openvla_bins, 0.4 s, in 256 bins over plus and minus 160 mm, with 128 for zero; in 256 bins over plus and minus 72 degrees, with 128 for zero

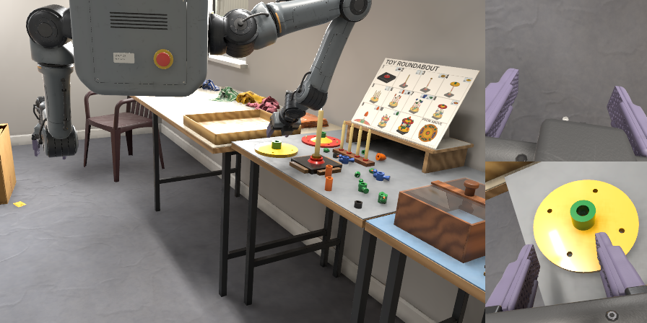R 129 -105 1569, -20 36 91, 97 -4 23, 58. L -755 -31 1689, -16 85 51, 99 12 12, 94. Base. Camera 1300, 4 -95 -32

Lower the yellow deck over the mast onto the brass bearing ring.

133 124 188 128 128 128 172 128 128 128 128 128 128 255 128 128 128
